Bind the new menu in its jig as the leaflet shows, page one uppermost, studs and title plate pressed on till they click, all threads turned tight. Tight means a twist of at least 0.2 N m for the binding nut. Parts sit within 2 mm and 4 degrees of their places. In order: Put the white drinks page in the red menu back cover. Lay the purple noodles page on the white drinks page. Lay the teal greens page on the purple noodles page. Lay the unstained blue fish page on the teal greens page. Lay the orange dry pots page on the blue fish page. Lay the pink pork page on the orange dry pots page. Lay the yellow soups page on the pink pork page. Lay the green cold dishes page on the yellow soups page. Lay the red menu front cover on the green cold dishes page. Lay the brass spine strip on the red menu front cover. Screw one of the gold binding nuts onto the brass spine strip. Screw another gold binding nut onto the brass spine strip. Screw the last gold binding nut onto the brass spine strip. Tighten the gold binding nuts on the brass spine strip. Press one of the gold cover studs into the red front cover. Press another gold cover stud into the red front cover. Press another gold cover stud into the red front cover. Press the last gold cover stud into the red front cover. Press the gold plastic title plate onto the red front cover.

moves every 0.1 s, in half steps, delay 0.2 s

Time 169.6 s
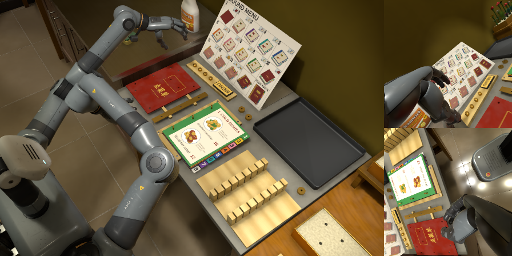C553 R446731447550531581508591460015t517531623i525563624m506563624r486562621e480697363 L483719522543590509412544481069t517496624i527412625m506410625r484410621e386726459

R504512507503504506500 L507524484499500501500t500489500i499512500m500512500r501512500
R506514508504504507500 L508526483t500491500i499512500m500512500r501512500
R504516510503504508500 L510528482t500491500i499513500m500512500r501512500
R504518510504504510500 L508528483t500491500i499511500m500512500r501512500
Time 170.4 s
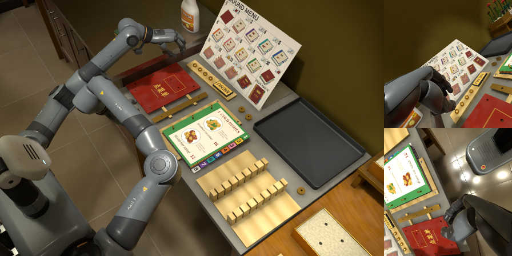C553 R448737451551531580497594465015t517531623i525563624m506563624r486562621e482701364 L486730516542590510412543481016t517471624i525439625m506437625r486438621e382734459

R503518511506504508500 L506532503t500499500i500501500m500501500
R504518510506504508500 L504530504t500498500i500499500
R504518510506504508500 L503530508i500499500
R506518511503504508500 L502528513
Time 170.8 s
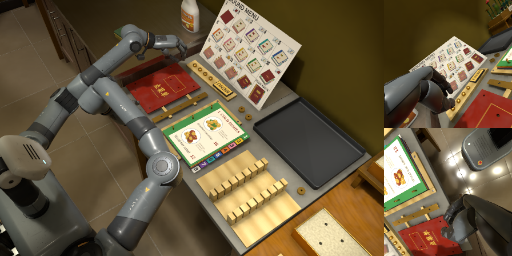C553 R449741453552532579490594468015t517531623i525563624m506563624r486562621e483705364 L488737516542590510412543481011t517468624i525441625m506440625r486439621e382738459

R506518511503504508500 L502526516
R504516510504504507500 L502526518500500503500
R503514508504504507500 L500526520
R503510506503502506500 L502520516
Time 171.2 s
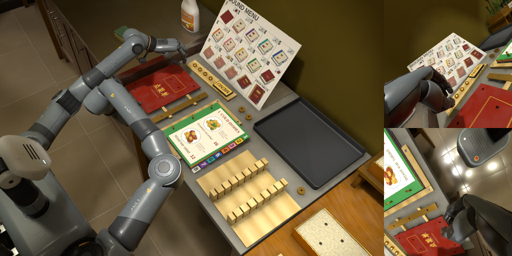C553 R450746456552533578483594472015t517531623i525563624m506563624r486562621e484708365 L488743519542590509411543481010t517467624i525440624m506440625r486439621e383740458

R501508504503502503500 L502516513
R501506504503502503500 L499514510
R501506504501502504500 L499512507
R501508504501502504500 L500510508500498500500
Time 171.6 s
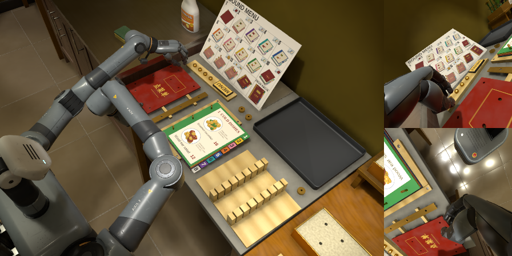C553 R451748457553533578479594474015t517531623i525563624m506563624r486562621e484710365 L488748523541591509411542481010t517467624i525440624m506440625r486439621e385739458

R501508504501502504500 L500510508
L500508506
hold
R500500500
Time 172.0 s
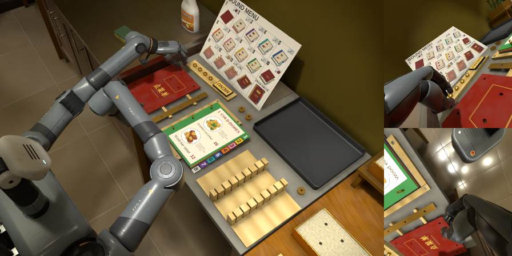C553 R451749458553534578476594476015t517531623i525563624m506563624r486562621e484711365 L488750525540591510411541481010t517467624i525440624m506440625r486439621e386740457

hold
hold
L507512501
R499500499501500501500 L511524503
L510530501
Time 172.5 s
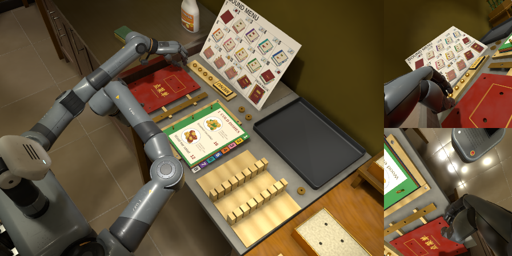C553 R451750458553534578476594476015t517531623i525563624m506563624r486562621e484711365 L488750525541591510411542481010t517467624i525440624m506440625r486439621e386740457

R501500499500500500500 L507528501
R500498500 L504526501
R501500501 L501522501
R506504508 L500518500
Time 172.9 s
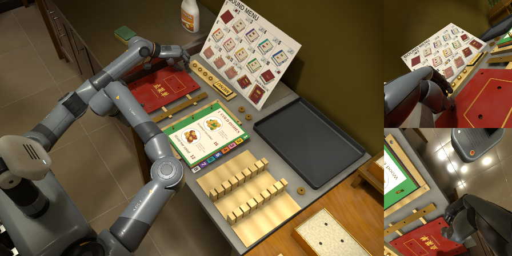C553 R451750458553534578475594476015t517531623i525563624m506563624r486562621e485711365 L490756525541591510411542481010t517466624i525440624m506440625r486439621e388742457

R511510517 Lt499501500
R516510524
R517510528503498500500
R519508527 Lt499503501
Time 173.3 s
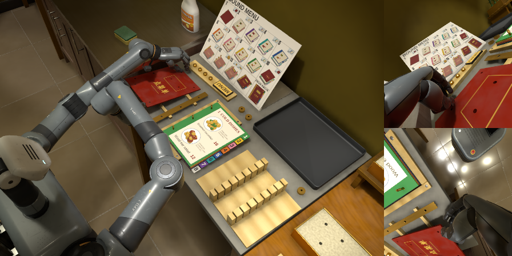C553 R453751461553534578475594476015t517531623i525563624m506563624r486562621e484712365 L490759525541591510411542481008t517465623i525440624m506440625r486439621e388743456

R519506527500500500500
R517506525 Lt499504501
R514506522
R510504513
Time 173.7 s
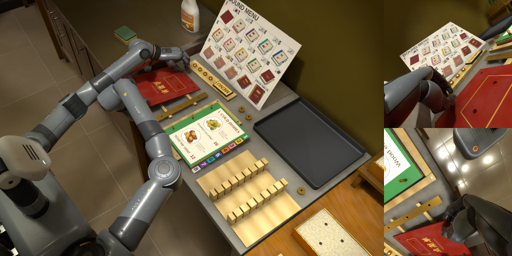C553 R456752467553533578475594476015t517531623i525563624m506563624r486562621e483713367 L490759525541591510411542481008t517465623i525440624m506440625r486439621e388743456

Lt500505501
hold
hold
Rt500502500i500499500m500497500r500497500
Rt500504500i500496500m500495500r500495500 L501504501501502501500t499505501
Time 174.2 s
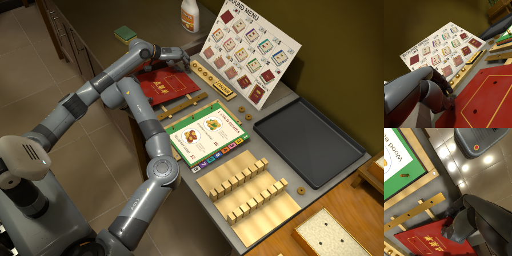C553 R458753469553533578476594476015t517531623i525563624m506563624r486562621e481714367 L490758525541591510411542481009t517465623i525440624m506440625r486439621e388743456

Rr500495500
Rt500504500i500496500m500495500r500495500 L500504500500500500500t499505501
Rt500503500i500496500m500495500r500495500 Lt499505501
Rt500503500i500496500m500495500r500499500 L499502501
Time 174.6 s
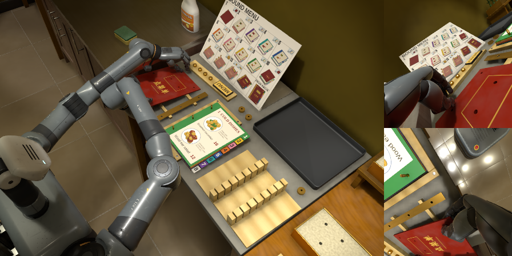C553 R458753469553533578476594476008t517534623i525559624m506558624r486558621e482714367 L491758525540591510411542482010t517466623i525440624m506440625r486439621e389742456

Rt500504500i500496500m500501500 L499484501
R501498501t500499500i500496500 L499460501
Rt500501500i500499500m500498499r500498499 L500428500t500501500
Rt502515494i499492496m500493497r500496498 L496408496t501497499
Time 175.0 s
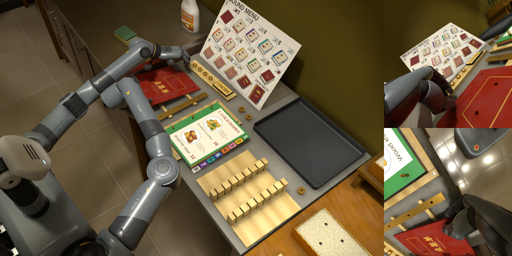C553 R458753469553533578476594476003t517537624i524556625m506556625r487557622e482714367 L490756525540591510411542482013t516470624i525440624m506440625r486439621e389742456

R500496500506500497500t504530486i499484492m500489495r500495498 L483404483500506500500t501496499
R500494500508500491500t506538479i498479489m500487494r500495498 L471414469501514499500
R500492500511500489500t506536480 L466438466500516497500
R500490500513500487500r500495498 L467466468499516499500
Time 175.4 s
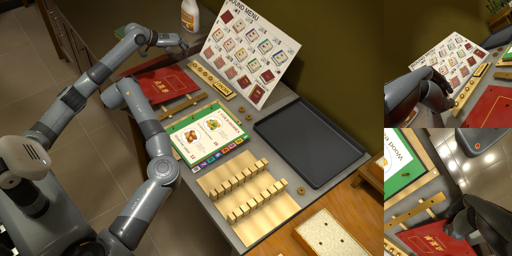C553 R458753469553531579477595479000t516539623i524554624m506554624r487555621e482714367 L488738523541591509411542484011t517468624i525440624m506440625r486439621e389735458

R503490500513500487500 L470478471499516499500
R503490500513500487500 L470478471500514497500
R500490500514500486500 L471478469500514497500
R500490500514502486500 L471476469499514499500e475498503
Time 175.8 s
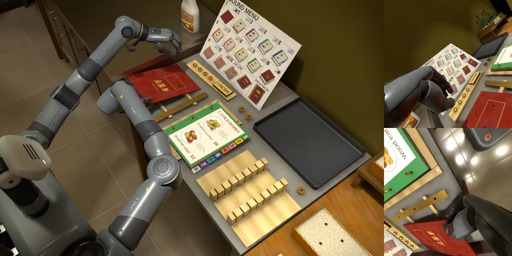C553 R459750469555518581486598487000t516539623i524554624m506554624r487553620e482712367 L481730516543590504410543494010t517467623i525440624m506440625r486439621e383734459

R503488500514502486500 L471476469499514499500e475496503
R503486500515500484500 L470478468499514499500e475498503
R503476497518500484500 L471484466500514500500
R503464494520500483500 L474484463500512500500
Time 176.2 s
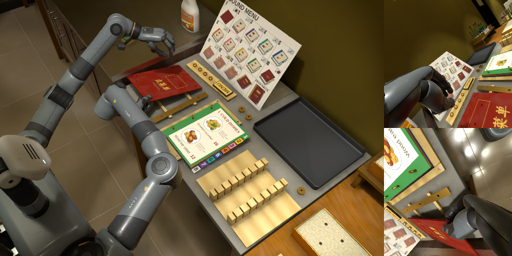C553 R459748470557504582497600497000t516538623i524553624m506554624r487553620e482710366 L475725510545589499411545503010t517467623i525440624m506440625r486439621e377734460

R508458486518500479500 L477490461499512499500
R517458472517500477500 L478490459499510499500
R535468445508502483500 L480496458500510500500
R553482420501502490500t507537479i498481490m500488494r500497499 L484500456500508500500
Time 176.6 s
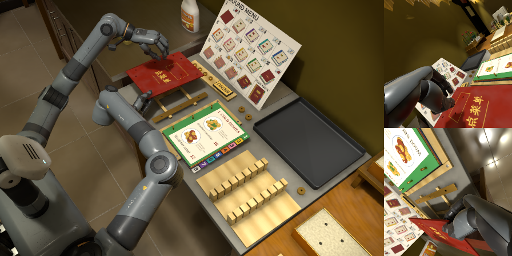C553 R461740468556486582511599510000t516538623i524553624m506554624r487553620e483705365 L470722501545589495412546511010t517467623i525440624m506440625r486439621e371736460

R561492409496500493500 L488506455499506499500
R561496406491500494500 L493510453
R560496405491502494500 L493512456500502500500
R561494406493502493500 L493514456500502500500
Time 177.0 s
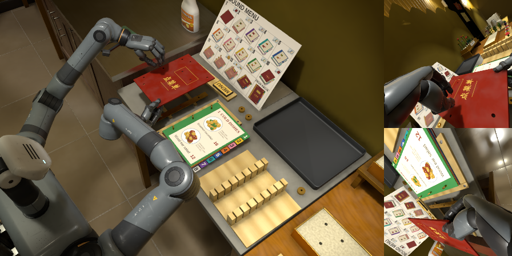C553 R471736451554482582518598509000t516538623i524553623m506554624r487553620e494700353 L467722492546589493413546515010t517467623i525440624m506440625r486439621e365739459

R561494406491502494500 L495516456
R561496406491502494500 L497518458
R561496406491502494500e527486392 L497518460
R559496409493502493500e517488388 L498516462e477508492
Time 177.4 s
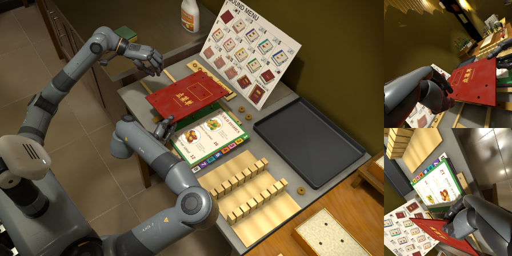C553 R484735430554486583522597502000t516538623i524553623m506554624r487553620e505697333 L466726482546589493413546516010t517467623i525440624m506440625r486439621e360744458

R550500420496500496500e510496398 L497512469
R543506436e505502412 L498508476
R534508454 L498508482
R522508469 L498508484
